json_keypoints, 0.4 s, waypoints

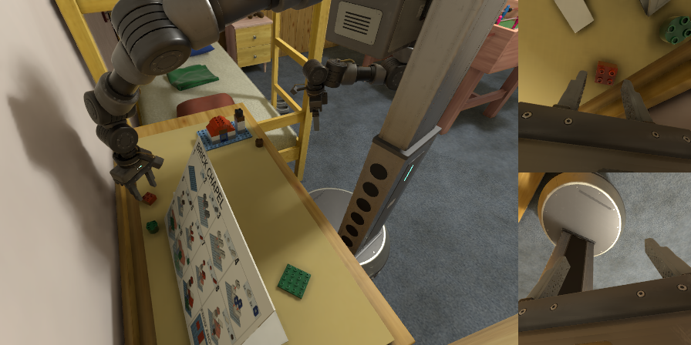R 231 16 21, -11 -14 -98, 67 -74 3, 110. L 281 731 60, 0 0 -100, -41 91 0, 50. Base. Camera -339 788 665, 54 -43 -72, -64 -77 -1
{"right": {"points": [244.3, 32.6, 138.6, 186.8, 63.9, 18.9, 274.3, -32.1, 22.3]}, "left": {"points": [280.8, 732.0, 180.4, 266.2, 763.5, 60.3, 295.0, 699.3, 60.5]}, "base": [0.0, 0.0, 0.000]}

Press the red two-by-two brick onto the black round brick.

{"left": {"points": [279.4, 734.2, 176.3, 264.7, 766.0, 56.3, 293.8, 701.9, 56.4]}}
